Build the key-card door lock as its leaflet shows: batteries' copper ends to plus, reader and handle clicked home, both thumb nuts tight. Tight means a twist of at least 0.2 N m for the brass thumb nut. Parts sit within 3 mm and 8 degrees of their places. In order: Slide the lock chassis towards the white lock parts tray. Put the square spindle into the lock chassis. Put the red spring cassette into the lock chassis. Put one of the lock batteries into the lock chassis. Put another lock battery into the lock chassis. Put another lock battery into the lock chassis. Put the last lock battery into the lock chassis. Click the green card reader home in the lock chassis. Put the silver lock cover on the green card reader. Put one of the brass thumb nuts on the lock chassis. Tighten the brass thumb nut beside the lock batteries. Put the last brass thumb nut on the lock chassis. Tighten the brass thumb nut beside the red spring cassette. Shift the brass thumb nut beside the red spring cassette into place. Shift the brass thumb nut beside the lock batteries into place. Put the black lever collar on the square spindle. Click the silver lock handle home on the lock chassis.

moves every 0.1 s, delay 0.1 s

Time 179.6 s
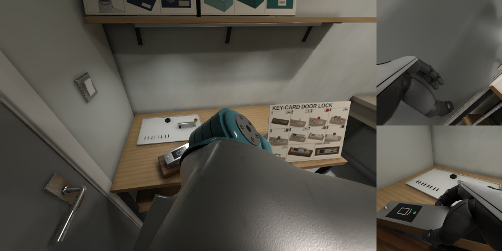C540 R509620352439573471457500590053t516512624i523581625m507581625e574588278 L472650167489517598599500511038t515480624i521426625m504426625e538595155 E424540

R499501500500499500500
R500501500
hold
R500500500
hold
R501499499
R501498499
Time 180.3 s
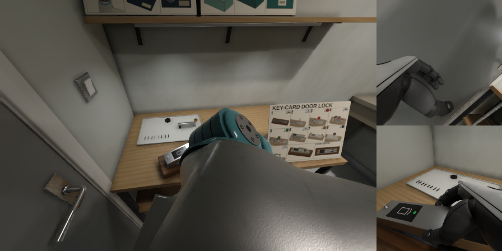C540 R509620352439574470456500590053t516512624i523581625m506581625e574588278 L472650167489518598599500511038t515480624i521426625m504426625e538595155 E424540

R500499499
R498498500
R497498500
R498499500
R499501499
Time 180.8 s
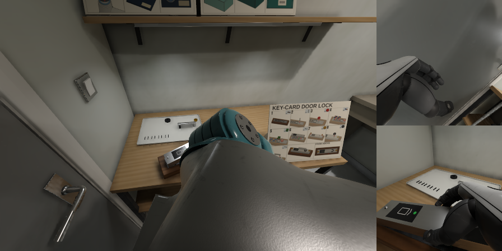C540 R508619352439574470456500590053t514512624i523581625m506581625e574588278 L472650167489518598599501511038t515480624i521426625m504426625e538595154 E424540

R499501499
R499502500
R499502500
R499501500
R499501500
